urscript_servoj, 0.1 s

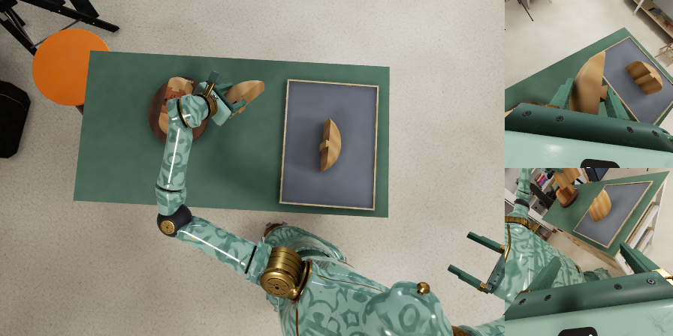R joints 45 53 8 139 -93 104 -19, 325 -178 287, 13 84 -52, 89 -33 -31, 110. L joints 138 95 -103 87 -98 92 -58, 469 559 258, 64 -31 -70, -43 -90 1, 55. Torso joints 290. Base. Camera 206 389 1171, 10 4 -99, 42 -91 1
servoj([0.7934, 0.9254, 0.1361, 2.4194, -1.6302, 1.8162, -0.3256]) # right
rq_move(0) # right
servoj([2.4131, 1.6624, -1.8006, 1.5247, -1.7075, 1.6024, -1.0203]) # left
rq_move(129) # left
set_torso([0.290])
set_base([0.000, 0.000, 0.0000])

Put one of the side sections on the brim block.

servoj([0.7809, 0.9250, 0.1400, 2.4204, -1.6325, 1.8154, -0.3320]) # right
servoj([2.5023, 1.6694, -1.8608, 1.4071, -1.7916, 1.6173, -1.0342]) # left
rq_move(151) # left
set_torso([0.292])
set_base([0.000, 0.000, 0.0001])
